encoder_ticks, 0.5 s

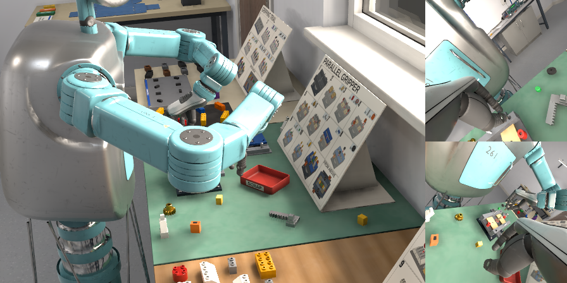R joints 87 56 -80 114 112 -69 -57, 399 -160 134, 0 0 -100, -34 94 0, 11, tips 15 28 125, 15 66 125, 6 44 74. L joints 85 27 -86 112 117 -95 -91, 294 90 115, -8 1 -100, 100 3 -8, 0, tips 15 -37 124, 16 -55 126, 7 -45 63. Torso joints 233. Base. Camera 199 -1359 773, 11 90 -42, 99 -15 -6
3034,2680,1134,3349,3323,1257,1398,11,15,28,125,15,66,125,6,44,74,3021,2352,1068,3327,3383,971,1018,0,15,-37,124,16,-55,126,7,-45,63,233,0,0,2048

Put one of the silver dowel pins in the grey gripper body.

3034,2680,1134,3349,3323,1258,1398,12,15,28,124,15,66,125,6,44,74,2997,2340,1051,3330,3358,978,1008,0,16,-45,122,17,-47,123,7,-45,63,233,0,0,2048
